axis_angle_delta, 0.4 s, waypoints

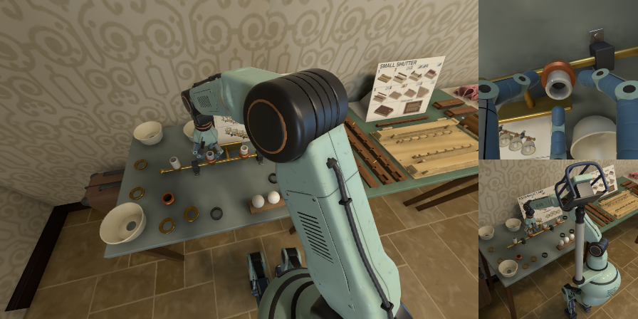R 484 280 103, 0 1 -100, 61 79 0, 53, tips 0 -34 146, 30 17 146, -30 17 146. Base. Head -6 54. Camera 49 202 635, 58 -6 -81, -11 -99 0

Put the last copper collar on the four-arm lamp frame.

position: 0.0 0.0 4.2; rotation: -0.45 0.89 -0.04 0.1; gripper: 7.2; thumb: 0.0 -1.0 0.0; index: 0.8 0.5 0.0; middle: -0.9 0.5 0.0
